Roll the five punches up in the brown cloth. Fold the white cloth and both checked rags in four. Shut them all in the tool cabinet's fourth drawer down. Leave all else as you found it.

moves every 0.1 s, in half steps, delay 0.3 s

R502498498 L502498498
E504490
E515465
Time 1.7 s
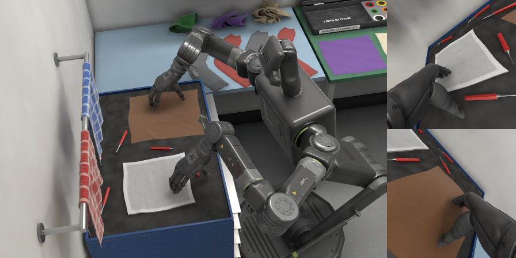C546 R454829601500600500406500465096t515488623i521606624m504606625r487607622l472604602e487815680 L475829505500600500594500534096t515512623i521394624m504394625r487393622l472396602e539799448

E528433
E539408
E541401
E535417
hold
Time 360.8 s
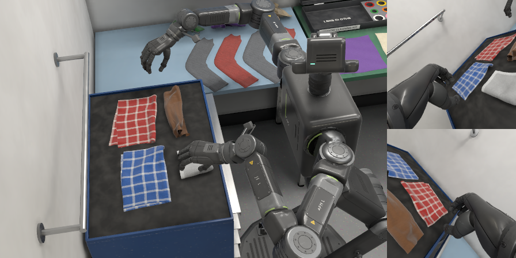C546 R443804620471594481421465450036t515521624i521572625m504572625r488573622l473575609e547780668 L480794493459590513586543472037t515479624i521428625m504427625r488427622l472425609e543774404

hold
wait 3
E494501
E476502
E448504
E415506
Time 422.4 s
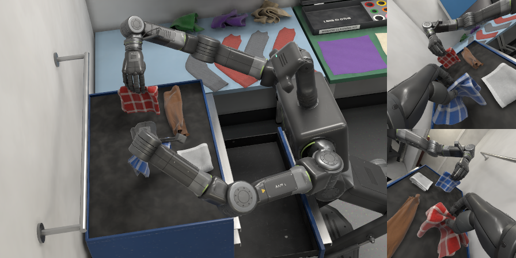C546 R434797584501597475504475403002t516536624i521553626m504553625r488548622l473549609e493795636 L447797517496597525515526404003t516465624i521446625m504447625r487451622l472450610e511797461

hold
R512494504496498501500 L512494502504500501500
R523488511494498501500 L522488503506500501500
R534482520490498501500 L535482507510502501500
R543476524488496498500 L545476510512502502500
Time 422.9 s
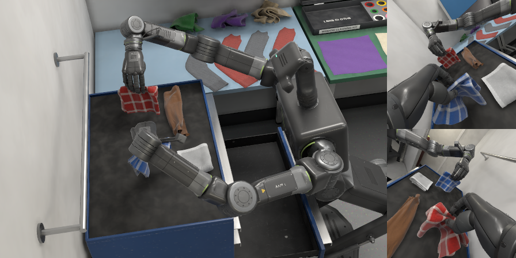C546 R434797584501597475504475403002t516536624i521553626m504553625r488548622l473549609e493795636 L447797517496597525515526404003t516465624i521446625m504447625r487451622l472450610e511797461

R547476528486496498500 L551476511514502502500
R547476526486494498500 L551476511514502502500
R541478523488496498500 L545480510512502502500
R536480521490496499500 L539480507510502501500
R528484516492498499500 L529484506508502501500
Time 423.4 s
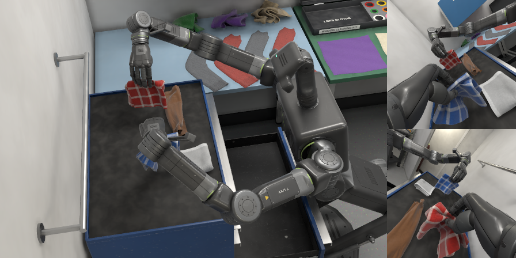C546 R441793588502594467506467406002t516536624i521553626m504553625r488548622l473549609e496799645 L455793519495594533514533407003t516465624i521446626m504447625r487451622l472450610e514800454

R521488511494498499500 L522488505506502501500
L512494502
R506496501 L506496499
hold
hold
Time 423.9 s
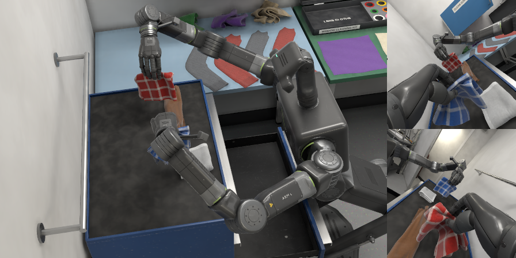C546 R449789593504591460509460409002t516536624i521553626m504553625r488548622l473549609e499802652 L463789521494591540512540409003t516464624i521446626m504446625r487451622l472450610e517803450

hold
hold
hold
B497503500
B489511500
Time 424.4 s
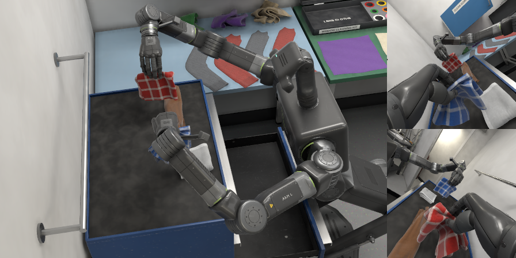C546 R449789593504591459509459409002t516536624i521553626m504553625r488548622l473549609e499802652 L464789521495591540512541409003t516464624i521446626m504446625r487451622l472450610e517804450

B479522500
B469532499
B462540499
B459543500
B459543500
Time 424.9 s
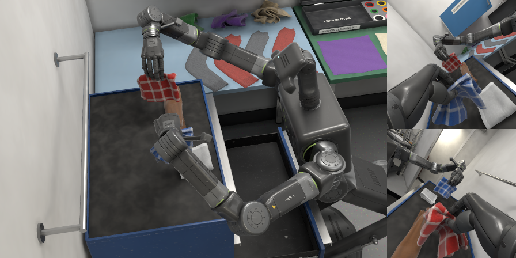C546 R451790592505591459508459409002t516536624i521553626m504553625r488548622l473549609e504802649 L465789520495592540512540409003t516464624i521446626m504446625r487451622l472450610e522804446

R496504503500500500500 B462539500
B467534499
B476524500
B487513500
hold
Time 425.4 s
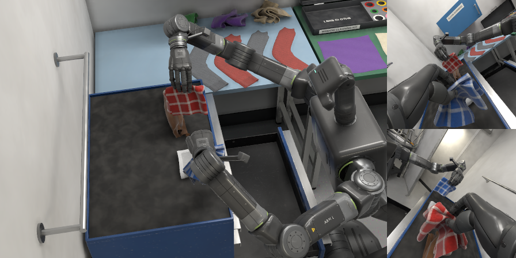C546 R478789571504591459509459409002t516536624i521553626m504553625r488548622l473549609e527802630 L492789499495591541511541409003t516464624i521446626m504446625r487451622l472450610e544804427

hold
hold
hold
hold
hold
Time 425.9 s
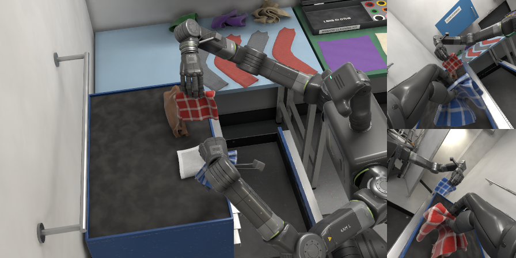C546 R484789566504591459509459409002t516536624i521553626m504553625r488548622l473549609e534802624 L498789494495591540512541409003t516464624i521446626m504446625r487451622l472450610e552804422

hold
hold
hold
hold
hold
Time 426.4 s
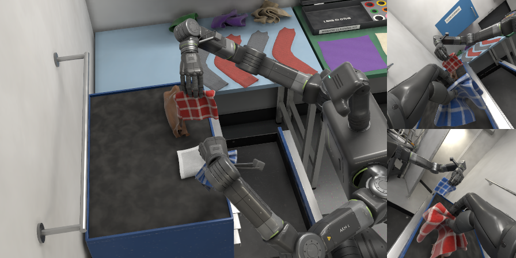C546 R485789565503591459509459409002t516536624i521553626m504553625r488548622l473549609e535802624 L499789494494591540511541409003t516464624i521446626m504446625r487451622l472450610e552804422

hold
hold
hold
E495512
E485537
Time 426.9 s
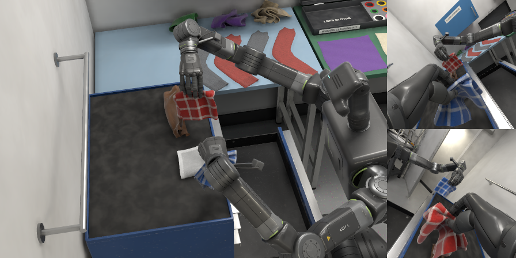C546 R485789566504591459509459409002t516536624i521553626m504553625r488548622l473549609e534802624 L499789494495591540511541409003t516464624i521446626m504446625r487451622l472450610e552804422

E474564
E468579
E471572
E481548
hold
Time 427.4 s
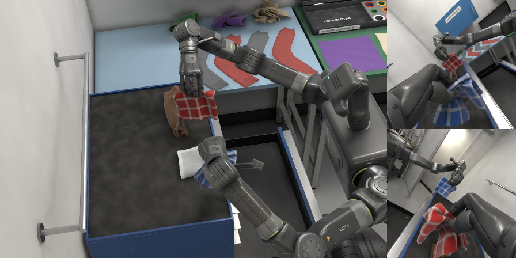C546 R485789566504591459509459409002t516536624i521553626m504553625r488548622l473549609e534802624 L499789494495591540512541409003t516464624i521446626m504446625r487451622l472450610e552804422

hold
hold
hold
hold
hold
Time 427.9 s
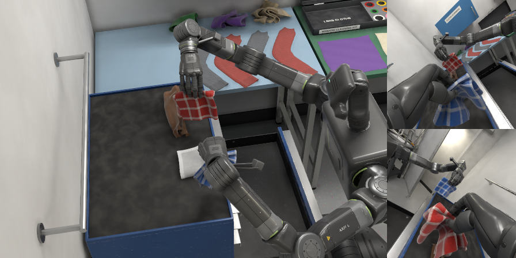C546 R485789566504591459509459409002t516536624i521553626m504553625r488548622l473549609e534802624 L499789494495591540511541409003t516464624i521446626m504446625r487451622l472450610e552804422

hold
hold
hold
hold
hold
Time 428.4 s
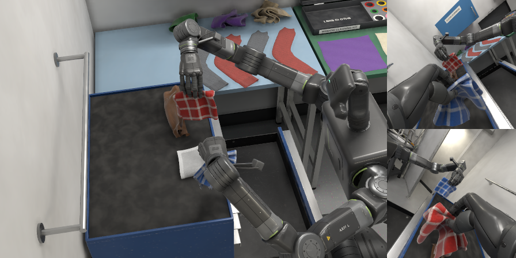C546 R485789566504591459509459409002t516536624i521553626m504553625r488548622l473549609e534802624 L499789494495591540511541409003t516464624i521446626m504446625r487451622l472450610e552804422

hold
L512500508
L522502519
L539506533
L547508541502500500500
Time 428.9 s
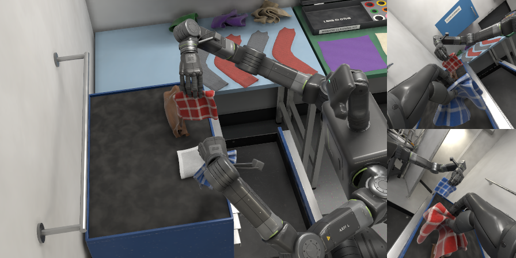C546 R485789566504591459509459409002t516536624i521553626m504553625r488548622l473549609e534802624 L499789494495591540512541409003t516464624i521446626m504446625r487451622l472450610e552804422

L553510547
L553510547
L555510549502500500500
L555510549e506506492
L553510549502500500500e504498496
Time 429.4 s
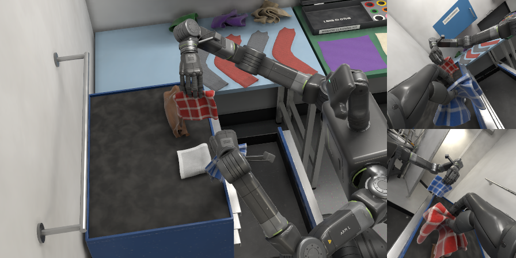C546 R485789566504591459509459409002t516536624i521553626m504553625r488548622l473549609e534802624 L508791503495591541512541410003t516464624i521446626m504446625r487451622l472450610e553806420

L553508547502500500500
L553510549
L551514549502500500500
L547520549
L543528549504500500500
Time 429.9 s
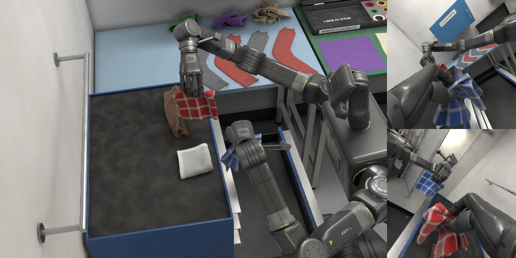C546 R485789566504591459509459409002t516536624i521553626m504553625r488548622l473549609e535802624 L521794515494591542512542410003t516464624i521446626m504446625r487451622l472450610e554807419

L535536549
L527544547
L519550544
L513554542502500502500e490516512
L509556540
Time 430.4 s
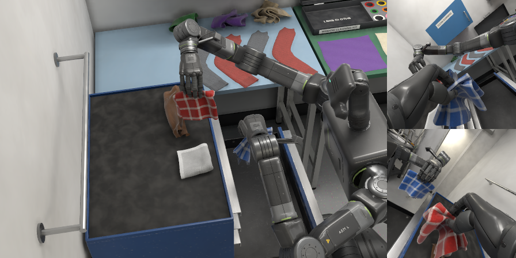C546 R485789566504591459509459409002t516536624i521553626m504553625r488548622l473549609e535802624 L530801527495590544512544411003t516464624i521446626m504446625r487451622l472450610e552808420

L505556538
L505556538
L505558540502500500500
L507558540
L507558538
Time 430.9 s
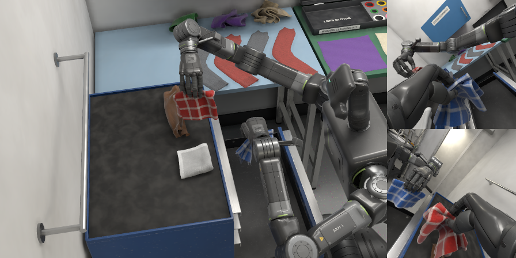C546 R485789566504591459509459409002t516536624i521553626m504553625r488548622l473549609e534802624 L532814538494589544512545411003t516464624i521446626m504446625r487451622l472450610e550812424

L505558538
L505554536
L504534522
L504512508
hold
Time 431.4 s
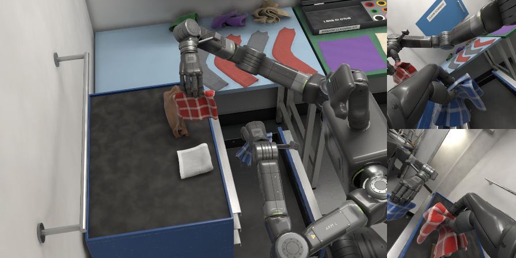C546 R485789566504591459509459409002t516536624i521553626m504553625r488548622l473549609e534802624 L533829548494589545512545412003t516464624i521446626m504446625r487451622l472450610e546819430

hold
L502498498
hold
L502512508502500500500
L504534522e494516514
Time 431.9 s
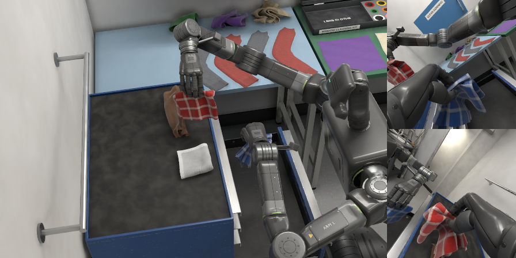C546 R485789566504591459509459409002t516536624i521553626m504553625r488548622l473549609e534802624 L534832550494589545512545412003t516464624i521446626m504446625r487451622l472450610e545822432

L505552534
L507558538
L507558538502498502500
L511560536
L513558532
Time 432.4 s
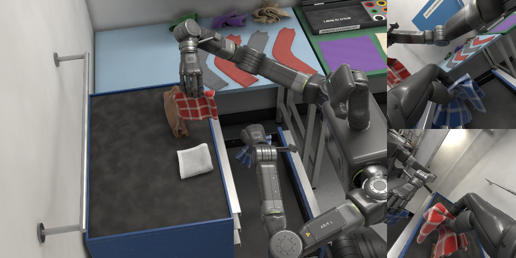C546 R485789566504591459509459409002t516536624i521553626m504553625r488548622l473549609e534802624 L534839554495589546512546412003t516464624i521446626m504446625r487451622l472450610e544824434

L513560530
L515562530
L517562528
L519564528
L519562526
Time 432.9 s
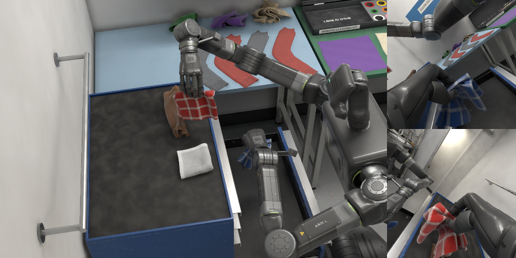C546 R485789566504591459509459409002t516536624i521553626m504553625r488548622l473549609e534802624 L536854563494588546512547412003t516464624i521446626m504446625r487451622l472450610e543835442

L519562526
L519562526
L519562526
L519562526
L519562526
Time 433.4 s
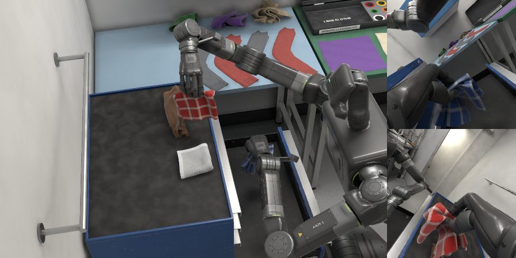C546 R485789566504591459509459409002t516536624i521553626m504553625r488548622l473549609e534802624 L540870570494588546512547412003t516464624i521446626m504446625r487451622l472450610e546848448

L519562526
L517558524
L516550520
L512540516
L510530512
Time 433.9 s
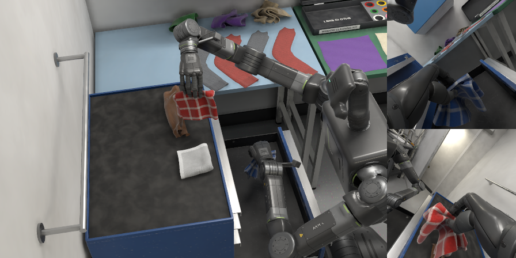C546 R485789566504591459509459409002t516536624i521553626m504553625r488548622l473549609e534802624 L544886577494588546512547412003t516464624i521446626m504446625r487451622l472450610e551859454

L506516508
hold
hold
hold
hold
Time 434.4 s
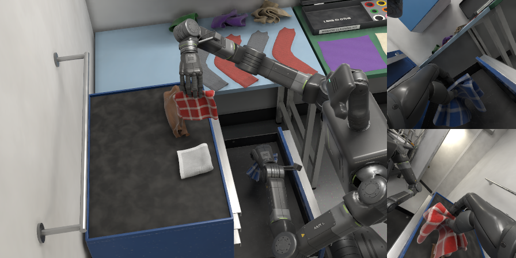C546 R485789566504591459509459409002t516536624i521553626m504553625r488548622l473549609e534802624 L546894580493588546512547412003t516464624i521446626m504446625r487451622l472450610e555865458

L502498498
hold
hold
hold
hold
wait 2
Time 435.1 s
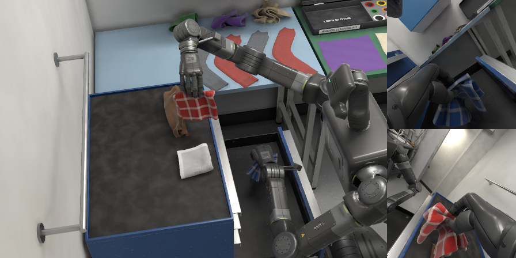C546 R485789566504591459509459409002t516536624i521553626m504553625r488548622l473549609e534802624 L546894580493588546512547412003t516464624i521446626m504446625r487451622l472450610e555865458

L496500498
L490504498
L482508500500502500500
L478512500
L474512501
L474514501
L472514501
L474514501
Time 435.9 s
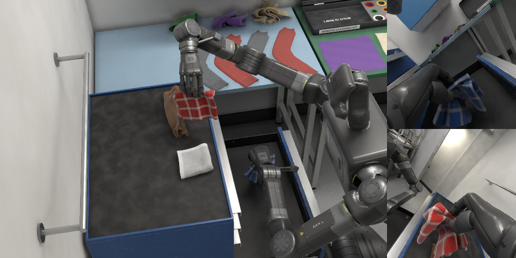C546 R485789566504591459509459409002t516536624i521553626m504553625r488548622l473549609e534802624 L542896580494588546511547412003t516464624i521446626m504446625r487451622l472450610e553863459

L484518494
L496518488
L512516482502500500500
L522512480
L528508479
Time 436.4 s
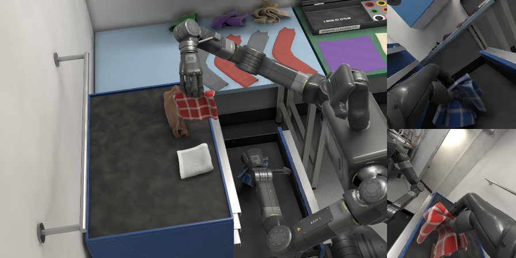C546 R484789566504591459509459409002t516536624i521553626m504553625r488548622l473549609e534802624 L536900581494588546511547412003t516464624i521446626m504446625r487451622l472450610e550859460

L528508479
L528508481
L526508481502500500500
L524508479
L523508475
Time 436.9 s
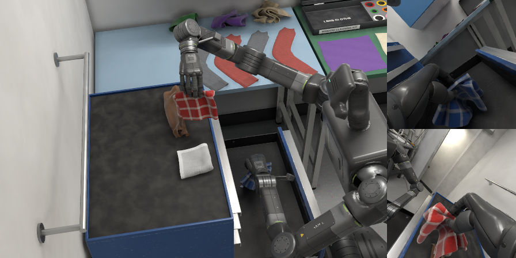C546 R485789566504591459509459409002t516536624i521553626m504553625r488548622l473549609e534802624 L540903576494588547511548413003t516464624i521446626m504446625r487451622l472450610e554863455

L519508474
L517508472502500500500
L513508472
L513508470
L513508470
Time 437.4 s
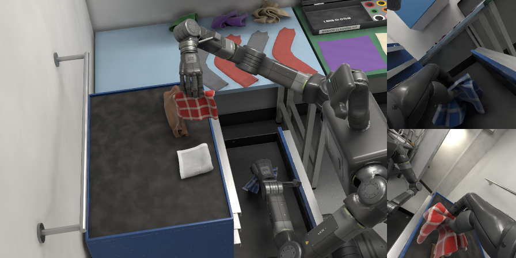C546 R485789566504591459509459409002t516536624i521553626m504553625r488548622l473549609e534802624 L546906571494588548511548413003t516464624i521446626m504446625r487451622l472450610e559867450

L511510468502500500500
L511510470
L509508470
L508504480
hold
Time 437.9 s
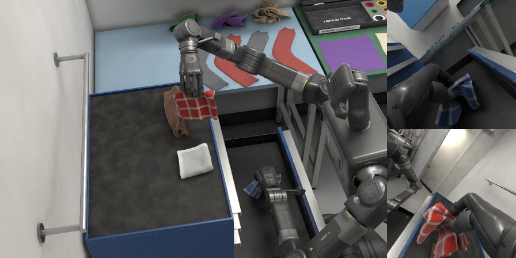C546 R485789566504591459509459409002t516536624i521553626m504553625r488548622l473549609e534802624 L548908564494587549511549414003t516464624i521446626m504446625r487451622l472450610e562868443

L502498500
hold
hold
hold
hold
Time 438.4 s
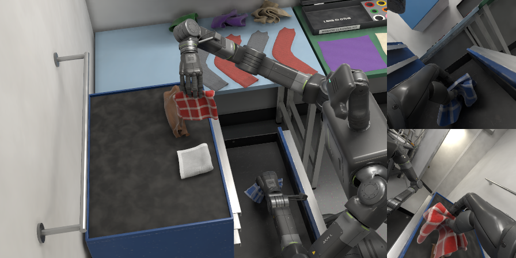C546 R485789566504591459509459409002t516536624i521553626m504553625r488548622l473549609e534802624 L549910560494587549511550414003t516464624i521446626m504446625r487451622l472450610e563867439

L504502488
L505508476
L505514468502500502500
L505514470
L507512470
L505512470
L505512470
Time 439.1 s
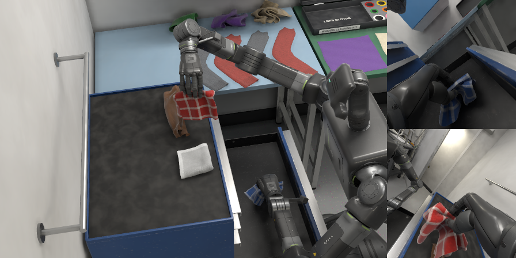C546 R485789566504591459509459409002t516536624i521553626m504553625r488548622l473549609e534802624 L550911557494587550511550414003t516464624i521446626m504446625r487451622l472450610e565867436

L505514470
L505514470502500500500
L505514470
L505512470
L505512470
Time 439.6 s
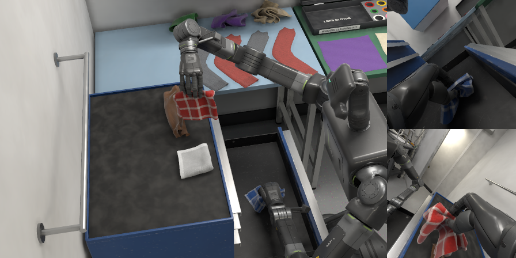C546 R485789566504591459509459409002t516536624i521553626m504553625r488548622l473549609e534802624 L551915550493586550511551414003t516464624i521446626m504446625r487451622l472450610e566864431

L505510470
L505510468
L505508468502500500500
L505508468
L505508468
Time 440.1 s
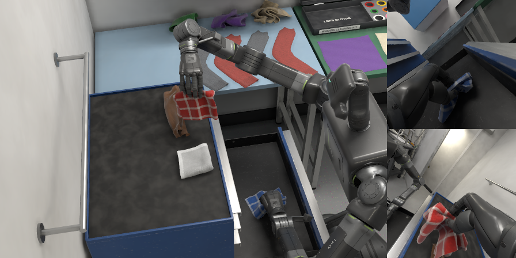C546 R485789566504591459509459409002t516536624i521553626m504553625r488548622l473549609e534802624 L552919543493586551511551415003t516464624i521446626m504446625r487451622l472450610e567861426

L505508468
L505506468
L505508468502500500500
L505506472
L503504474
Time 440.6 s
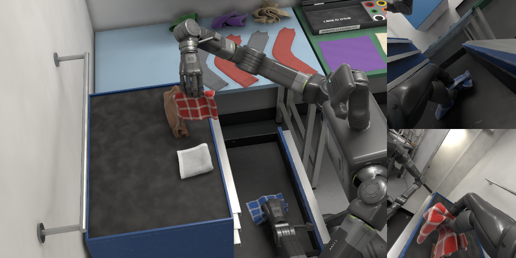C546 R485789566504591459509459409002t516536624i521553626m504553625r488548622l473549609e534802624 L553921535493585552511552415003t516464624i521446626m504446625r487451622l472450610e568857422

L506502480
L504502486
hold
hold
hold
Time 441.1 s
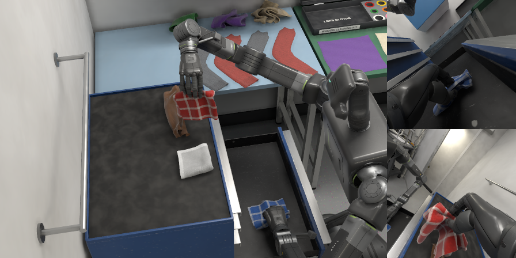C546 R485789566504591459509459409002t516536624i521553626m504553625r488548622l473549609e534802624 L554923529494585552511553416003t516464624i521446626m504446625r487451622l472450610e568854418

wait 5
R514500502
R530502505
R548506511498498500500
R560508515
R566510516
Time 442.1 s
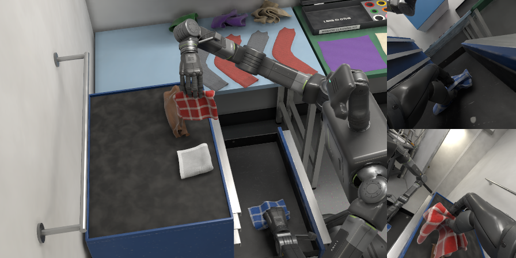C546 R485789566504591459509459409002t516536624i521553626m504553625r488548622l473549609e535802625 L554923528494585552511553416003t516464624i521446626m504446625r487451622l472450610e568854418

R568510516
R568508514498498498500e541518547
R570510514
R570510514498498498500
R568510514498498500500 L500498500
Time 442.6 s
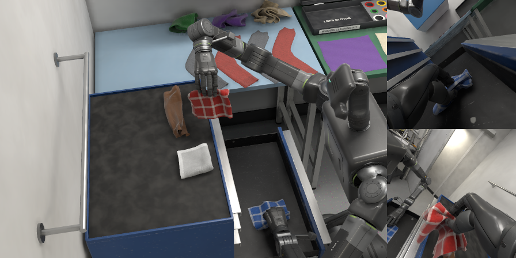C546 R498792569504591459510459409002t516536624i521553626m504553625r488548622l473549609e542809635 L554923528494585552511553416003t516464624i521446626m504446625r487451622l472450610e568854418

R566514513498496500500
R564520511
R558530509
R552540505498498500500
R542550501e561510535
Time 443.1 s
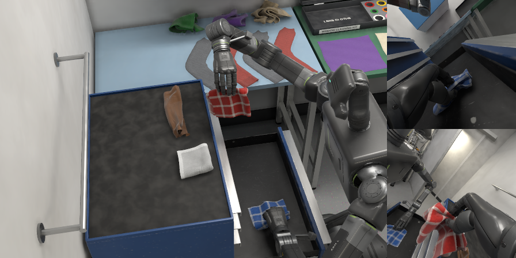C546 R515795573505590457511457410002t516536624i521553626m504553625r488548622l473549609e553813646 L554923528494585552511553416003t516464624i521446626m504446625r487451622l472450610e568854418

R534558495498500498500
R524562493498500498500
R518564490
R514564490
R514564490498500500500
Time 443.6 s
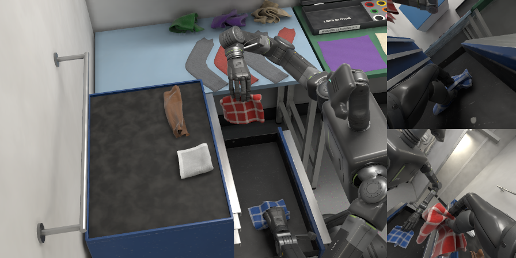C546 R526806574506590456512456411002t516536624i521553626m504553625r488548622l473549609e567816655 L554923528494585552511553416003t516464624i521446626m504446625r487451622l472450610e568853418

R514564490
R514566490
R514566490
R514564490
R514564492498500500500
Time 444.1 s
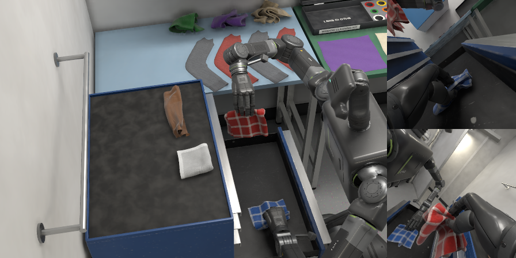C546 R529822572506589455512454412002t516536624i521553626m504553625r488548622l473549609e577817658 L554923528494585552511553416003t516464624i521446626m504446625r487451622l472450610e568854418

R512566494
R510566496
R508566498
R508566500
R508566504
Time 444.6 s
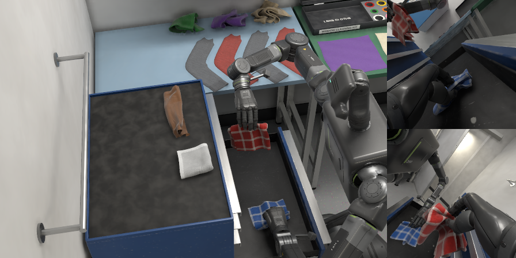C546 R532837570506589454512453412002t516536624i521553626m504553625r488548622l473549609e583817660 L554923528494585552511553416003t516464624i521446626m504446625r487451622l472450610e568854418

R506566506
R504566508
R504564508
R502564510
R502566510
